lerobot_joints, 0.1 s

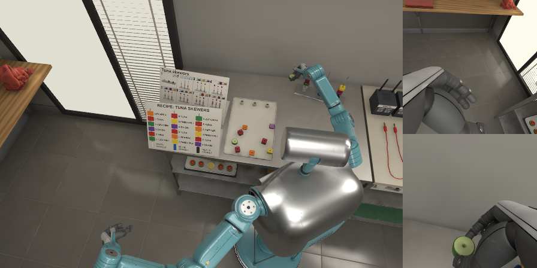R joints 51 43 -15 88 28 -84 67, 620 -433 224, 35 28 -89, 62 -79 -1, 18, tips 15 23 124, 16 68 125, 7 44 63. L joints 110 115 -68 70 102 -96 36, 218 684 340, 37 -64 -67, -52 -74 42, 36, tips 15 -21 125, 21 -72 126, 4 -72 125. Torso joints 353. Base. Camera -176 470 1433, 49 -19 -85, -45 -89 -6
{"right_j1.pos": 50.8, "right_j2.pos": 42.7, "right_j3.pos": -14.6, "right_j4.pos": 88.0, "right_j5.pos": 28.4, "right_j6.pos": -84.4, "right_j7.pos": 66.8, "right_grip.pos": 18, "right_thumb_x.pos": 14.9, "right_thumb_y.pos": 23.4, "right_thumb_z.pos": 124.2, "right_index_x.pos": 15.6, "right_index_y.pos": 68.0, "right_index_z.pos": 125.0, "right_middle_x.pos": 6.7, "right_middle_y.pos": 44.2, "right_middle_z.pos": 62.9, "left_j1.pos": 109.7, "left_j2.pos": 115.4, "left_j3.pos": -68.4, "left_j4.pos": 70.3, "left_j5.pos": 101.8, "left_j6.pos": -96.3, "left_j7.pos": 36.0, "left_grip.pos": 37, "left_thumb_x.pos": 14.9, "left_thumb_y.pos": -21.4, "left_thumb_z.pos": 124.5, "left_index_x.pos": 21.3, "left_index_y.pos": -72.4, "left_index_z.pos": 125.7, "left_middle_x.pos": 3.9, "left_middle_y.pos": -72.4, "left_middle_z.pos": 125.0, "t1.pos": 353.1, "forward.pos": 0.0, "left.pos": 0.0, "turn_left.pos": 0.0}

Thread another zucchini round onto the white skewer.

{"right_j1.pos": 51.9, "right_j2.pos": 46.8, "right_j3.pos": -11.2, "right_j4.pos": 83.7, "right_j5.pos": 32.9, "right_j6.pos": -82.9, "right_j7.pos": 60.7, "right_grip.pos": 3, "right_thumb_x.pos": 16.1, "right_thumb_y.pos": 34.8, "right_thumb_z.pos": 122.0, "right_index_x.pos": 16.3, "right_index_y.pos": 56.9, "right_index_z.pos": 122.7, "right_middle_x.pos": 6.7, "right_middle_y.pos": 44.2, "right_middle_z.pos": 62.8, "left_j1.pos": 109.7, "left_j2.pos": 115.4, "left_j3.pos": -68.4, "left_j4.pos": 70.3, "left_j5.pos": 101.8, "left_j6.pos": -96.3, "left_j7.pos": 36.0, "left_grip.pos": 37, "left_thumb_x.pos": 14.9, "left_thumb_y.pos": -21.5, "left_thumb_z.pos": 124.5, "left_index_x.pos": 21.2, "left_index_y.pos": -72.6, "left_index_z.pos": 125.7, "left_middle_x.pos": 4.6, "left_middle_y.pos": -72.9, "left_middle_z.pos": 125.4, "t1.pos": 353.1, "forward.pos": 0.0, "left.pos": 0.0, "turn_left.pos": 0.0}
